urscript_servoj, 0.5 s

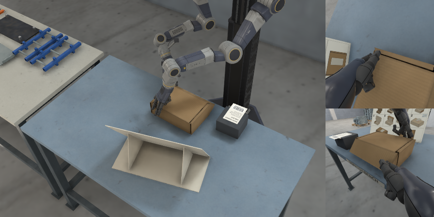R joints 21 -10 5 94 53 -84 -42, 340 -143 874, -21 57 -79, 92 38 3, 0, tips 56 103 74, 32 142 98, 6 36 72, -17 145 98, -39 121 88. L joints -19 58 -21 34 19 -79 -6, 569 -39 937, -36 26 -90, -72 54 44, 0, tips 57 -103 74, 25 -143 98, 6 -36 73, -17 -142 101, -40 -123 86. Torso joints 709. Base. Camera 1564 762 2284, -51 -44 -74, -59 80 -7
servoj([0.3673, -0.1776, 0.0900, 1.6433, 0.9292, -1.4640, -0.7324]) # right
rq_move(255) # right
set_thumb([0.056, 0.103, 0.074]) # right
set_index([0.032, 0.142, 0.098]) # right
set_middle([0.006, 0.036, 0.072]) # right
set_ring([-0.017, 0.145, 0.098]) # right
set_little([-0.039, 0.121, 0.088]) # right
servoj([-0.3284, 1.0154, -0.3748, 0.5875, 0.3395, -1.3856, -0.1080]) # left
rq_move(255) # left
set_thumb([0.057, -0.103, 0.074]) # left
set_index([0.025, -0.143, 0.098]) # left
set_middle([0.006, -0.036, 0.073]) # left
set_ring([-0.017, -0.142, 0.101]) # left
set_little([-0.040, -0.123, 0.086]) # left
set_torso([0.709])
set_base([0.000, 0.000, 0.0000])

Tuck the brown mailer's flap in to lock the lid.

servoj([0.3162, -0.1487, 0.0557, 1.6567, 0.7813, -1.3665, -0.8268]) # right
set_thumb([0.056, 0.103, 0.075]) # right
set_index([0.026, 0.144, 0.097]) # right
set_little([-0.039, 0.122, 0.087]) # right
servoj([-0.3315, 1.0232, -0.3741, 0.5611, 0.3443, -1.3816, -0.1199]) # left
set_thumb([0.058, -0.103, 0.074]) # left
set_index([0.027, -0.143, 0.097]) # left
set_ring([-0.018, -0.144, 0.098]) # left
set_little([-0.040, -0.122, 0.086]) # left
set_base([0.000, 0.000, 0.0001])
